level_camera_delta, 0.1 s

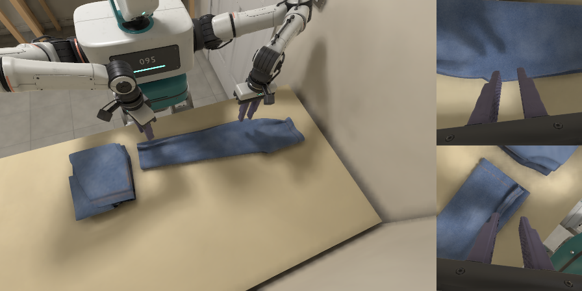R -196 652 377, 2 100 0, -72 2 69, 32. L 159 648 464, -3 100 -1, -93 -3 -37, 27. Base. Camera 1521, 8 89 46, 100 -9 0

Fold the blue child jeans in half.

R497496489500482499504 L542494502500500500504 B500500500
